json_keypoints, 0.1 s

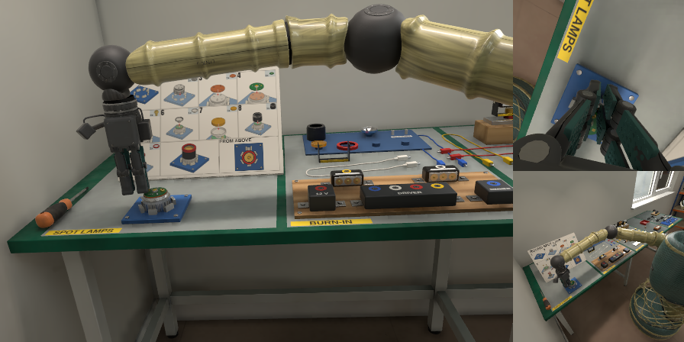R 848 272 66, -1 1 -100, 89 -46 -1, 8. Base. Camera 62 479 367, 79 -51 -35, -56 -82 -7
{"arm": {"points": [849.6, 270.6, 185.9, 836.3, 277.9, 66.0, 860.7, 265.3, 65.7]}, "base": [0.0, 0.0, 0.000]}

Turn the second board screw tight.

{"arm": {"points": [856.7, 265.4, 185.6, 848.2, 276.0, 65.7, 863.0, 255.7, 65.5]}}
